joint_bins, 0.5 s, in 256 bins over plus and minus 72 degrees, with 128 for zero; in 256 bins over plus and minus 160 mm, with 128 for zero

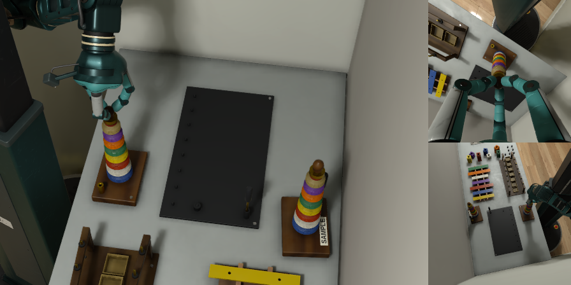R joints 94 -12 140 -37 -105 -132, 2 -215 248, 0 -1 -100, 93 36 -1, 12, tips 0 -15 151, 10 6 151, -13 8 151. Torso joints 831. Base. Camera -667 -820 1332, 52 28 -81, 49 -87 1

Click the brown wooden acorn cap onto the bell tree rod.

128 129 130 127 125 126 1 128 107 140 152 142 148 103 142 148 129 128 128 128
